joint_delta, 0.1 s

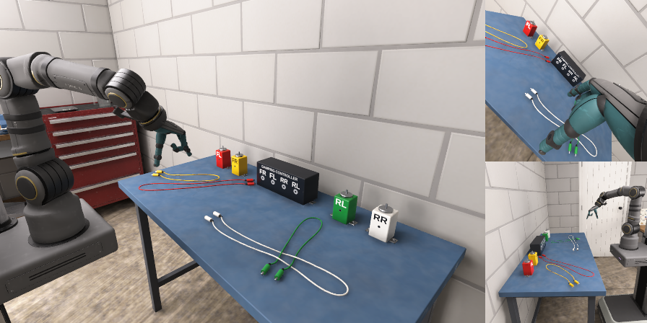R joints 61 -10 -1 111 38 68 -73, 308 -239 287, 1 6 -100, 100 2 1, 61, tips 13 -11 103, 13 89 104, 5 37 63. Torso joints 512. Base. Camera -51 -858 526, 66 67 -34, 71 -71 -2

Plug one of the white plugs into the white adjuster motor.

R474641515450559469489499t500500500i501500500m500500500
